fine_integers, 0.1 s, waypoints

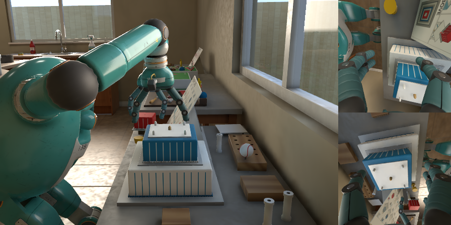R 427 -210 239, 4 13 -99, -100 10 -2, 126, tips 0 -74 145, 12 72 146, -12 73 147. L 365 10 192, -15 -12 -98, 99 4 -15, 91, tips 0 57 146, 12 -51 147, -12 -52 147. Base. Camera 474 -1049 474, -2 97 -26, 100 2 -2
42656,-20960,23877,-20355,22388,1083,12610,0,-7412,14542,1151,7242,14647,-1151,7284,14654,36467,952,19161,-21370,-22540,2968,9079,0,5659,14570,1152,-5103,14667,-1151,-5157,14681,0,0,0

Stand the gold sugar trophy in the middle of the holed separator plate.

38846,-30043,25877,-17758,22577,2596,12610,0,-7259,14549,1152,7099,14656,-1152,7120,14672,34362,5909,15161,-26228,-17528,4752,6747,0,4474,14568,1151,-3903,14667,-1152,-4057,14681,20,-1,2
